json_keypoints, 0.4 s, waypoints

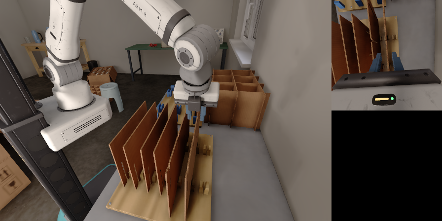R 154 -556 236, 33 11 -94, 32 -95 0, 28. Base. Camera -224 -718 502, 69 51 -52, 56 -82 -6
{"arm": {"points": [114.7, -569.3, 348.3, 146.8, -533.2, 235.9, 162.1, -578.4, 235.9]}, "base": [0.0, 0.0, 0.000]}

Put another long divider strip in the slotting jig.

{"arm": {"points": [116.0, -569.5, 285.5, 148.1, -533.5, 173.0, 163.4, -578.7, 173.0]}}
